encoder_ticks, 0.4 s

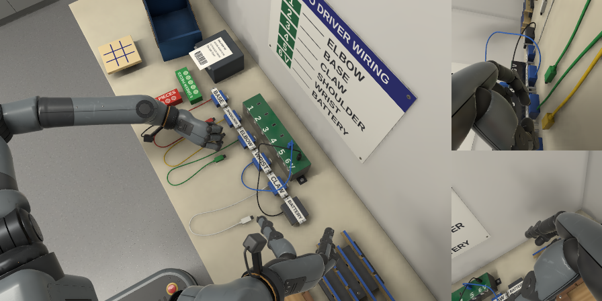R joints 52 26 -32 132 28 -115 126, 523 -3 325, 35 65 -68, 74 -64 -23, 96, tips 17 -13 122, 29 106 124, 6 107 125, -18 107 121. L joints -15 84 -4 112 137 -21 -112, 533 363 36, 71 -1 -71, -25 94 -25, 7, tips 18 -29 107, 25 -63 109, 6 -44 75, -13 -40 66. Torso joints 594. Camera 399 -62 949, 13 37 -92, 88 -47 -6
2644,2345,1682,3547,2362,738,3485,96,17,-13,122,29,106,124,6,107,125,-18,107,121,1882,3005,2001,3325,3605,1811,776,7,18,-29,107,25,-63,109,6,-44,75,-13,-40,66,594

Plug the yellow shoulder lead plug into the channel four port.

2644,2345,1681,3546,2362,738,3485,96,17,-13,122,29,106,124,6,107,125,-18,107,121,1895,2994,1984,3319,3582,1813,784,8,18,-29,107,25,-63,109,6,-44,75,-13,-41,66,593
